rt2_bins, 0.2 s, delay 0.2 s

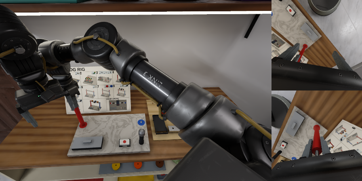R 652 -85 194, 0 0 -100, 97 24 0, 24. L 528 -7 285, 0 0 -100, 0 100 0, 110. Base. Head -38 38. Camera 118 -54 624, 61 -49 -62, -62 -78 0

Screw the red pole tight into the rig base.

0 128 128 128 128 128 43 212 128 128 128 128 128 128 0 128 128 128 128 128
